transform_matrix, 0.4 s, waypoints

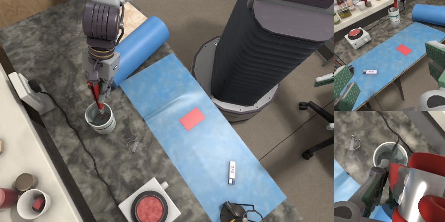R 604 -602 192, 38 -9 -92, -23 -97 0, 12. L 548 6 287, 23 -83 -50, -95 -30 6, 112. Camera 859 -396 847, -34 0 -94, -19 98 7
right matrix: 0.898 -0.225 0.378 0.604 -0.207 -0.974 -0.090 -0.602 0.389 0.002 -0.921 0.192; gripper: 0.012
left matrix: 0.205 -0.952 0.228 0.548 -0.465 -0.300 -0.833 0.006 0.861 0.065 -0.504 0.287; gripper: 0.112

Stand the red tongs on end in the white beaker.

right matrix: 0.895 -0.225 0.385 0.603 -0.206 -0.974 -0.092 -0.601 0.396 0.003 -0.918 0.175; gripper: 0.006
left matrix: 0.204 -0.952 0.229 0.548 -0.464 -0.300 -0.833 0.006 0.862 0.064 -0.503 0.287
